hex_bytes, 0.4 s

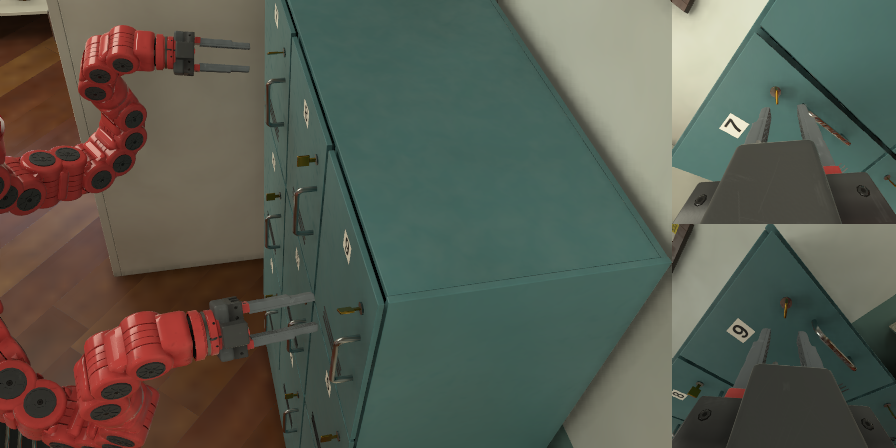R 26 879 611, 94 8 34, 16 76 -63, 34. L -119 874 1223, 99 8 12, 3 70 -72, 34. Camera 2375, 6 74 67, 100 -8 0

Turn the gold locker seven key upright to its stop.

8937F97EB7DC8F180392B8437E98178F07DD8A993A
